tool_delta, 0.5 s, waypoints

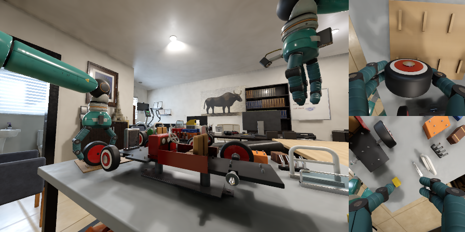R 297 -63 264, 0 100 0, 87 0 49, 48, tips 0 -33 145, 12 32 147, -12 32 147. L -283 102 428, -1 100 0, 67 1 74, 76, tips 0 49 145, 12 -44 146, -12 -44 147. Base. Camera 153, 0 -7 100, 100 0 0

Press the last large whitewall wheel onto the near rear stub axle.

R500500500t500500500i500500500m500500500 L501500418500500500485t500458491i500534493m500534493 B500500500
